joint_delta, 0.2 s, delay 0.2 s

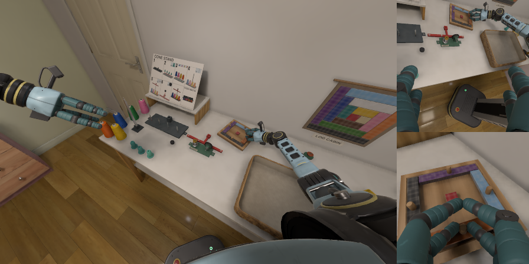R joints 16 42 -6 50 97 -34 22, 588 -514 60, 81 15 -57, 18 -98 0, 0, tips 19 -6 131, 19 7 130, -19 13 131, -19 -12 131. L joints 74 51 -49 84 -63 90 -109, 523 175 435, 2 -74 -68, -82 -40 41, 112, tips 19 66 131, 19 -66 131, -19 -66 131, -19 66 131. Torso joints 779. Base. Camera 130 -25 699, 65 -21 -73, -31 -95 0

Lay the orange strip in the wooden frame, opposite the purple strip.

R514484506466508496464500t500502499i500497499m500496499r500505499 B500500500
